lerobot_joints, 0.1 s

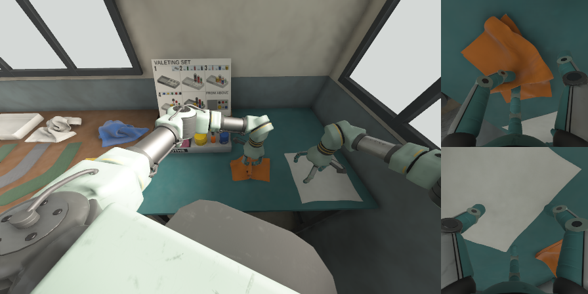R joints 82 29 -106 72 -114 82 85, 583 -213 55, 0 0 -100, -42 91 0, 109, tips 0 -63 147, 54 31 146, -54 31 147. L joints 73 15 -93 79 -134 96 59, 528 46 46, 0 0 -100, 93 37 0, 52, tips 0 85 146, 9 -2 145, -9 -2 145. Torso joints 442. Base. Head 22 50. Camera 99 28 653, 59 24 -77, 38 -93 0
{"right_j1.pos": 82.2, "right_j2.pos": 29.4, "right_j3.pos": -105.8, "right_j4.pos": 71.9, "right_j5.pos": -114.1, "right_j6.pos": 81.6, "right_j7.pos": 85.2, "right_grip.pos": 77, "right_thumb_x.pos": 0.0, "right_thumb_y.pos": -62.9, "right_thumb_z.pos": 146.8, "right_index_x.pos": 54.4, "right_index_y.pos": 31.2, "right_index_z.pos": 146.5, "right_middle_x.pos": -53.8, "right_middle_y.pos": 31.1, "right_middle_z.pos": 146.9, "left_j1.pos": 73.2, "left_j2.pos": 15.1, "left_j3.pos": -92.9, "left_j4.pos": 79.4, "left_j5.pos": -134.3, "left_j6.pos": 96.0, "left_j7.pos": 58.9, "left_grip.pos": 37, "left_thumb_x.pos": 0.0, "left_thumb_y.pos": 84.8, "left_thumb_z.pos": 145.8, "left_index_x.pos": 8.6, "left_index_y.pos": -1.6, "left_index_z.pos": 144.9, "left_middle_x.pos": -8.5, "left_middle_y.pos": -2.0, "left_middle_z.pos": 144.9, "t1.pos": 441.6, "forward.pos": 0.0, "left.pos": 0.0, "turn_left.pos": 0.0, "pan.pos": 22.0, "tilt.pos": 49.9}

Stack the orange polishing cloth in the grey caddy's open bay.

{"right_j1.pos": 82.2, "right_j2.pos": 29.3, "right_j3.pos": -105.8, "right_j4.pos": 71.9, "right_j5.pos": -114.1, "right_j6.pos": 81.6, "right_j7.pos": 85.2, "right_grip.pos": 77, "right_thumb_x.pos": 0.0, "right_thumb_y.pos": -62.5, "right_thumb_z.pos": 146.7, "right_index_x.pos": 54.8, "right_index_y.pos": 31.3, "right_index_z.pos": 146.4, "right_middle_x.pos": -54.1, "right_middle_y.pos": 31.4, "right_middle_z.pos": 146.9, "left_j1.pos": 75.2, "left_j2.pos": 15.6, "left_j3.pos": -92.6, "left_j4.pos": 81.2, "left_j5.pos": -133.4, "left_j6.pos": 97.9, "left_j7.pos": 59.0, "left_grip.pos": 26, "left_thumb_x.pos": 0.0, "left_thumb_y.pos": 84.7, "left_thumb_z.pos": 146.2, "left_index_x.pos": 0.5, "left_index_y.pos": -0.5, "left_index_z.pos": 141.4, "left_middle_x.pos": -0.7, "left_middle_y.pos": -0.4, "left_middle_z.pos": 141.2, "t1.pos": 441.6, "forward.pos": -0.1, "left.pos": 0.0, "turn_left.pos": 0.0, "pan.pos": 22.0, "tilt.pos": 49.9}
